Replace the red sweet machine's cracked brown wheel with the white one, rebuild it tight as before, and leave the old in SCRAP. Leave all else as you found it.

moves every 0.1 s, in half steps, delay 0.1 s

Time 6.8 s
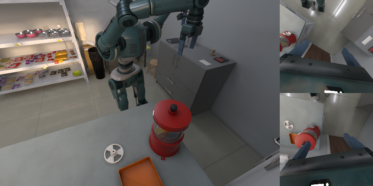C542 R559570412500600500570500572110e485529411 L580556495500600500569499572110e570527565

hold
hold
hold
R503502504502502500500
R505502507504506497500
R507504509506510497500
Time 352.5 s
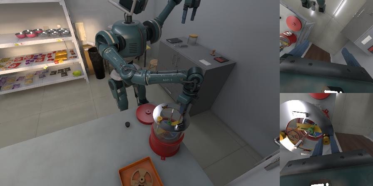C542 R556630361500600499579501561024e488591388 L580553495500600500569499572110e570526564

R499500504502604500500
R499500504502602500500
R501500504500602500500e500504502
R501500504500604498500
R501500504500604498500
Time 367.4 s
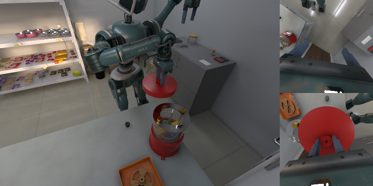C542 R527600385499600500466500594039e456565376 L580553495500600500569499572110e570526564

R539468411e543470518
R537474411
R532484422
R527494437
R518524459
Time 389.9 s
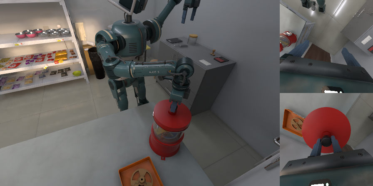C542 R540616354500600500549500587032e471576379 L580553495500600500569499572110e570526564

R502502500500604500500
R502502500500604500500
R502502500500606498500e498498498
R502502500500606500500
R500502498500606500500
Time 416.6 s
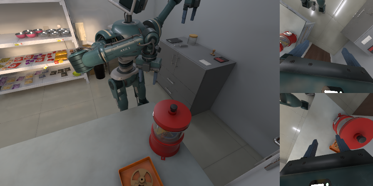C542 R509600384500600499594500467060e439567375 L580553495500600500569499572110e570526565

done
